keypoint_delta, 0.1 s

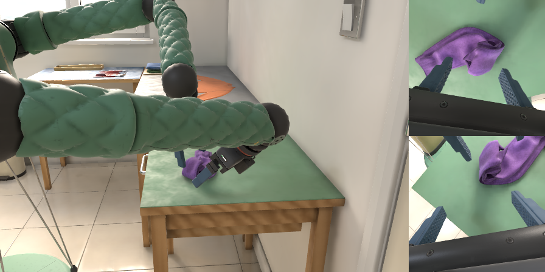R 20 385 771, -53 74 41, 62 0 79, 106. L -33 377 864, 12 98 16, -61 20 -77, 76. Base. Camera 1220, 0 35 94, 100 0 0

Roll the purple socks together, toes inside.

R500500500 L491513487519502525511485514 B500500500
